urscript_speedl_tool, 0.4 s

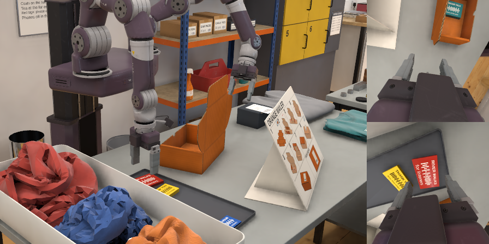R -105 660 1390, 0 100 1, -69 -1 72, 84. L 236 542 1793, -20 86 -46, -92 0 39, 66. Base. Camera 731, 1 34 94, 100 -3 0

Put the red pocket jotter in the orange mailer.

speedl(in_tool([0.002, 0.001, 0.015, 0.00, 0.00, 0.00]), a=5) # right
rq_move(26) # right
speedl(in_tool([0.000, 0.000, 0.000, 0.00, 0.00, 0.00]), a=5) # left
rq_move(76) # left
set_base([0.000, 0.000, 0.000])
